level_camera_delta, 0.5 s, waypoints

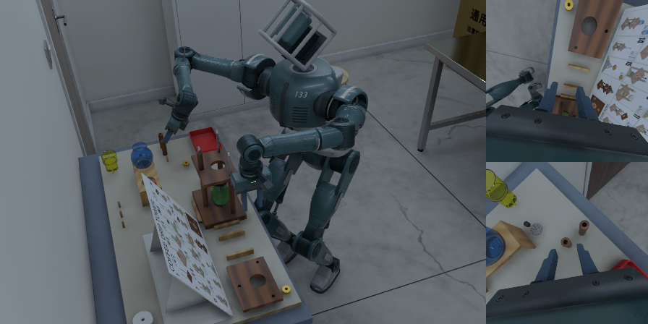R -358 1143 1654, -49 87 10, 21 0 98, 38. L -21 1024 1110, -1 100 0, -95 0 -31, 36. Base. Camera 1252, -3 61 79, 100 5 0

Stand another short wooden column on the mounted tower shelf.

R478532504500500500500 L500500500500500501500 B500500500
